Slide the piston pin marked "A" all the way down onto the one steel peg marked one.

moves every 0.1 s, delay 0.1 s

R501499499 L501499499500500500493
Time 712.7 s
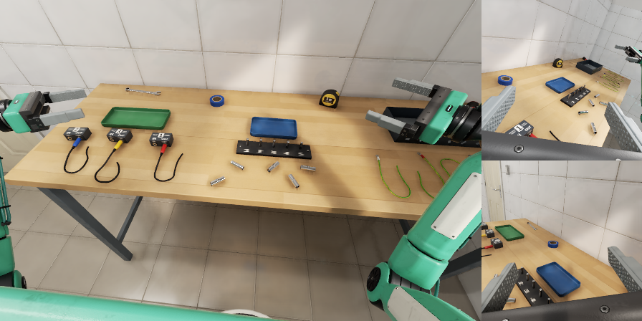C548 R576572362429508570567474570110e585644280 L403577367590506544544487411110e373632272

L508501498500498502500
L518505497499496504486
L532509495497493507500
L543513493496491510492
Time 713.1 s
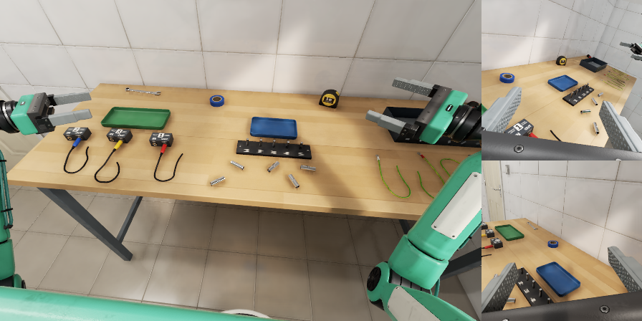C548 R576571362429508570567474570110e586644280 L410580367587512548550488414096e373633269

L552516492495488512500e500505486
L557519491494487512493e500503491
L561520491493486512500e499500499
L561521490492487513493e502497512
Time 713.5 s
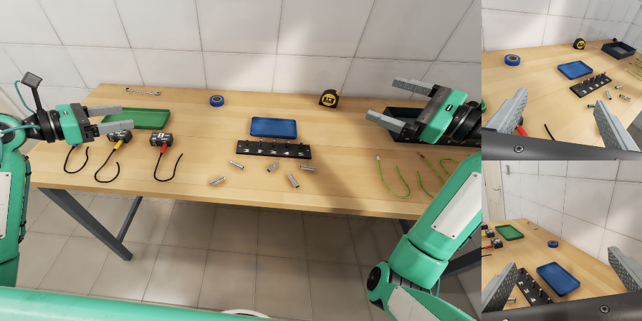C548 R576571362429508570567474570110e586644280 L433588364573531561566491426081e372634265

L561521490491487513500e510499526
L560522490491487512493e522503537
L560522489490486511500e535508546
L558521489489486510493e547509551
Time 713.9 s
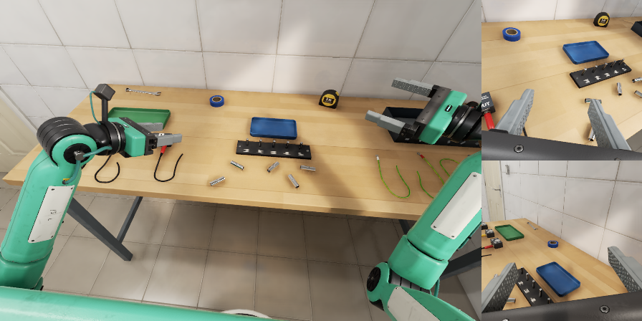C548 R576572362429508570567474570110e585644280 L459598360553552568581495441067e381636279

L558521489489487509500
L559521489488488509492e550495554
R500499498 L560522488487488509500e540478559
L558522488487488508493e536468560
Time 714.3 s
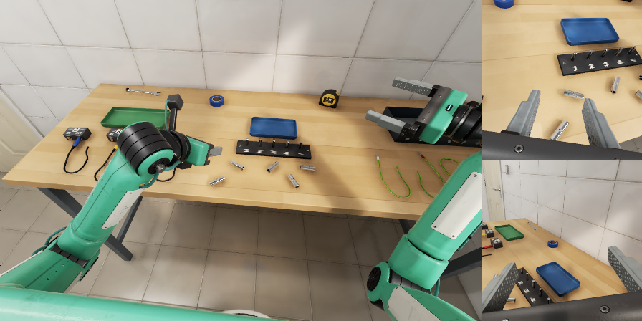C548 R576572362429508570567474570110e585644280 L483607356532569565591498458052e401634302

L552521488488489506500e537469550
L544518489489491505493e536474539
L534514491491493504500e530479528
L526511493493495502500e522483520
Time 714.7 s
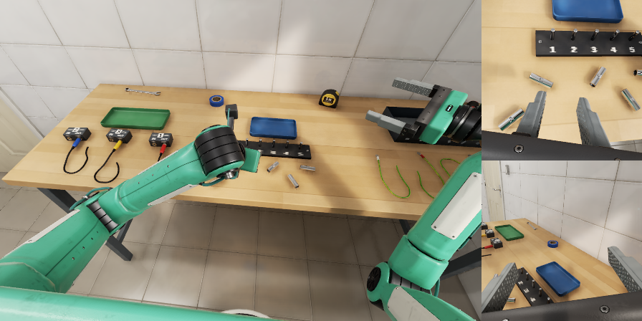C548 R576572362429508570567474570110e585644280 L502615352516580558596500472038e415622319

L515506495496497501500e511489512
L506502497
hold
hold
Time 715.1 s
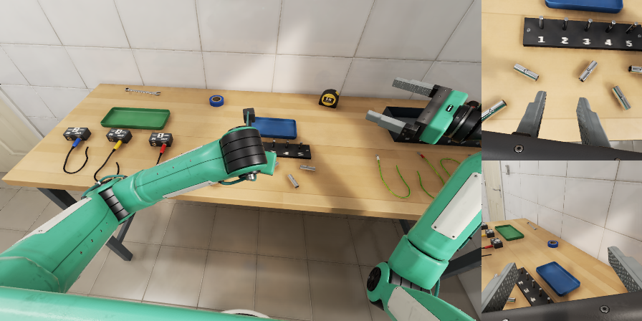C548 R576572362429508570567474570110e585644280 L507617351514582556597501475038e419619322

hold
hold
hold
L498499499
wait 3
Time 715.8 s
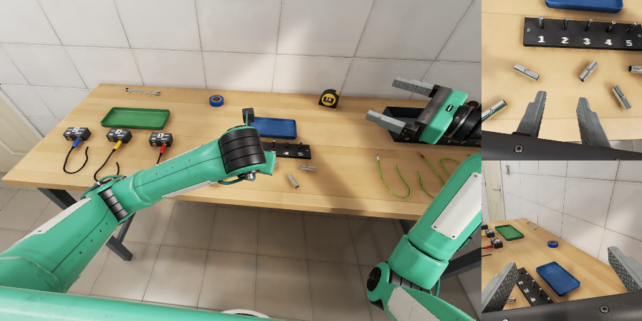C548 R576572362429508570567474570110e585644280 L506617351514582556597500475038e419619322

L495499498498495495500e492499499
L490499498497489489500e483497498
L483499497495482483500e472494497
L479500497492477479500e464490496
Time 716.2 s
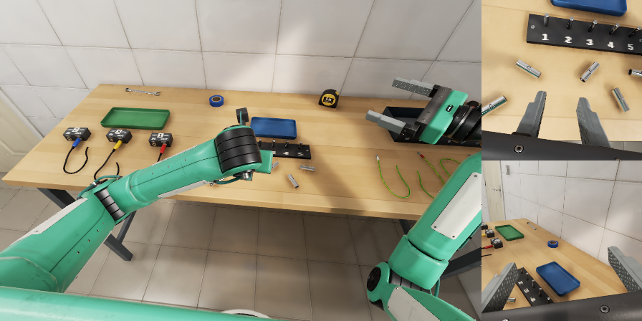C548 R576572362429507570567474570110e585644280 L504617351517582555598490485038e412618321

L475500497490474475500e456485494
L473500497488471474500e455490489
L472500496487470474500e464506478
L473501496485470474500e473519470
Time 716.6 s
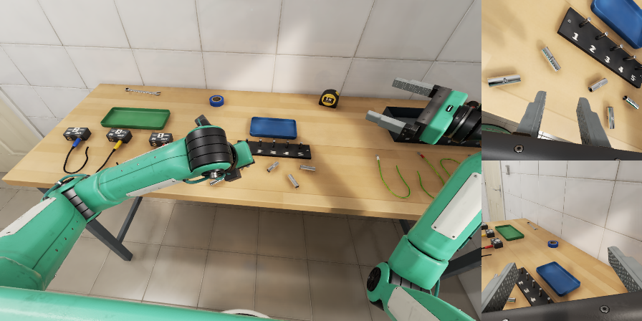C548 R576572362429508570567474570110e585644280 L493617350525582551586457527038e396616316

L474503497484470474500e478524466
L475504498483469476500e482523467
L477505498482469477500e487522468
L479506497481470478500
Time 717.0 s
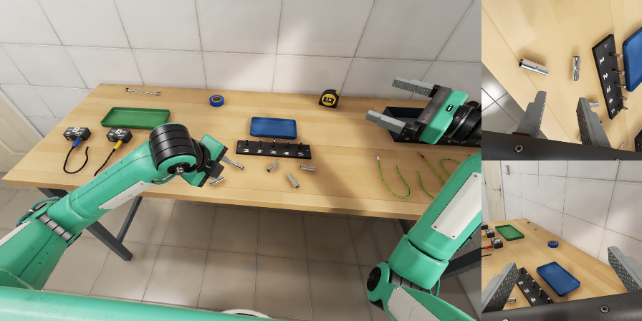C548 R576572362429508570567474570110e585644280 L483619349535582545545444569038e388625302

L482508498480470478500
L485509499479469479500
L489511499479470481500e516527474
L493512499479471483500
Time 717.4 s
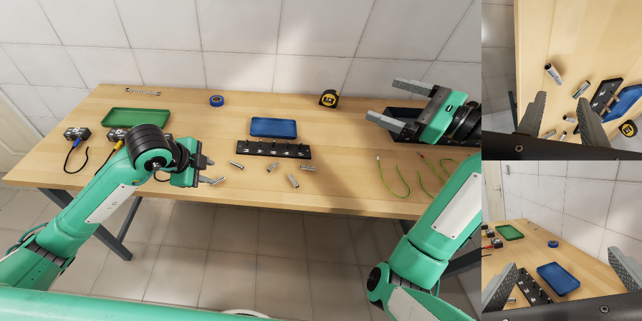C548 R576572362429508570567474570110e585644280 L476622349543582537492462592038e389635290

L497512500480475486500
L500510501483479489500
L501508501487484492500
L502506500491488494500
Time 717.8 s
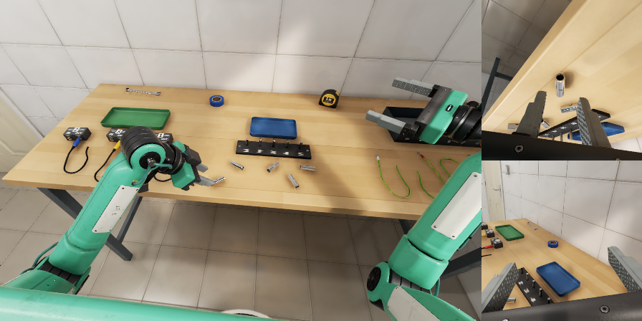C548 R576572362429508570567474570110e585644280 L475627349547583531458490590038e395642285

L501503499496494497500
L500500499499498499500
hold
hold
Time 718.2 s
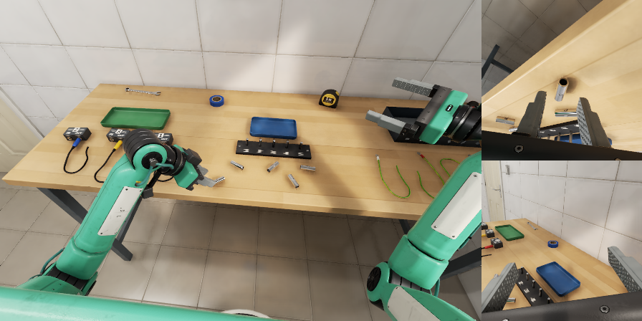C548 R576572362429508570567474570110e585644280 L475628349549582529448500586038e398644283

hold
hold
hold
L501499499
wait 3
L504507502
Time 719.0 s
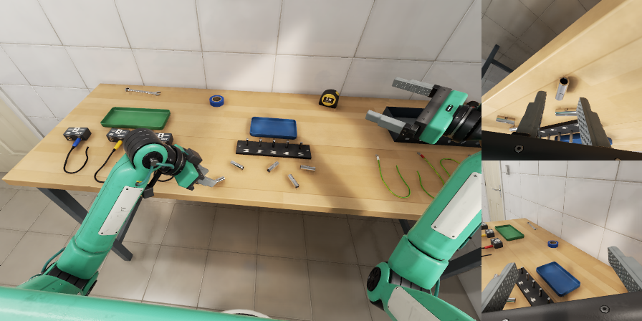C548 R576572362429508570567474570110e585644280 L475628349549582529448500586038e398644283

L509514505
L511517506
L510514505500501500493
L507510503
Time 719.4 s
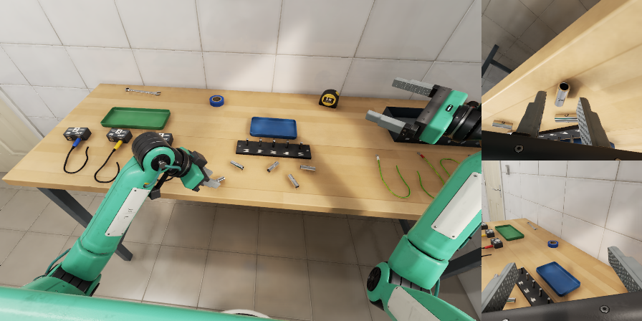C548 R576572362429508570567474570110e585644280 L478633351549582529448500586038e400645282

L505507502
hold
L501502500500500500469
hold
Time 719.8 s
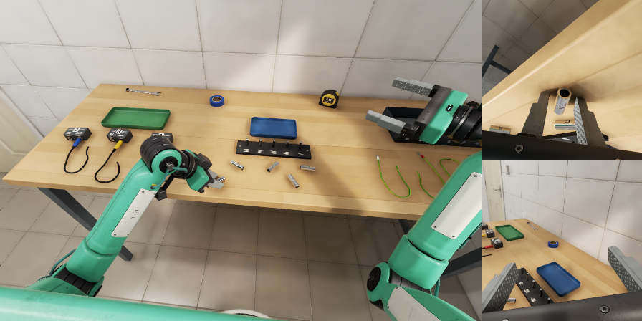C548 R576571362429508570567474570110e585644280 L480636352549582529449500586023e401646282

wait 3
L501502500
hold
hold
L501493501506505502500
L502483503513512505500
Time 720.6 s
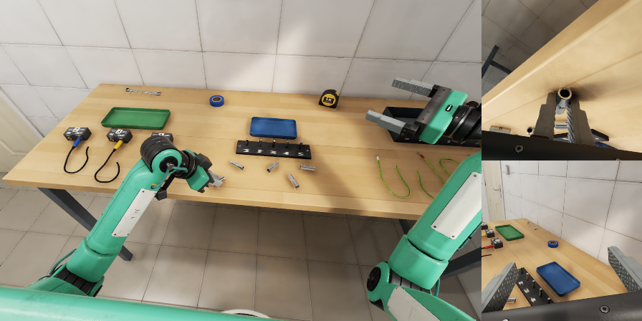C548 R576572362429508570567474570110e585644280 L480636352549582529449500586014e401646282

L504472507520518509500
L506467510525523512500
L509467515528525515500
L511471520528525518500
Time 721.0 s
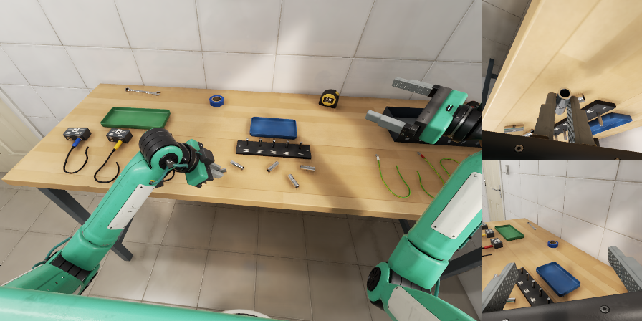C548 R576571362429508570567474570110e585644280 L482627355547579538473472592014e397640290

L514476523528524520500
L516480525527523522500
L517485526526523524500
L517488527525522526500
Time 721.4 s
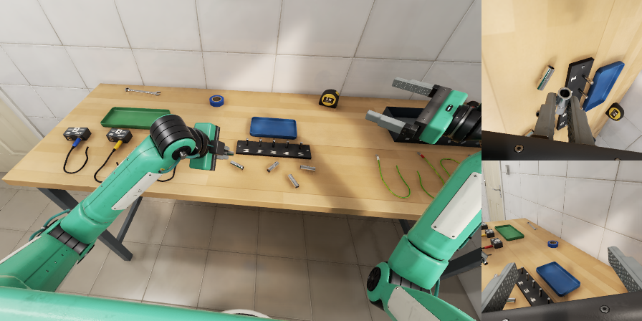C548 R576572362429508570567474570110e585644280 L488617365541574554517436575014e395629304

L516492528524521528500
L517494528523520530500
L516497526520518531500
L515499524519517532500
